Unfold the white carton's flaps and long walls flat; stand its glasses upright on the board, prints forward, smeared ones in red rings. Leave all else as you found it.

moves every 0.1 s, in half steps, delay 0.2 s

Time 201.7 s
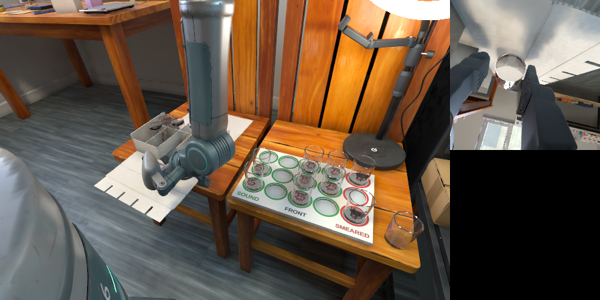C538 R440615368434564540449501414059e484479344

hold
hold
hold
R498498499497500497500
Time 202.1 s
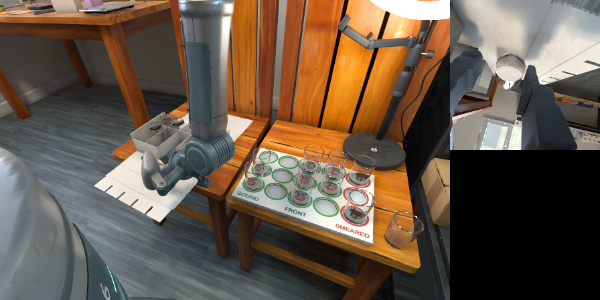C538 R440615367434564540449501414059e484479344

R493500502485500477500
R485502505471500453500
R481502506463500435500
R484502503461500428500
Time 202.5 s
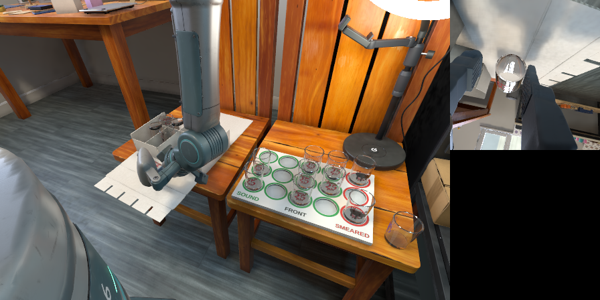C538 R439616368442574535449500414059e481476346

R489502500462494426500
R493500502462488426500
R494498504463490428500
R492496503462494430500
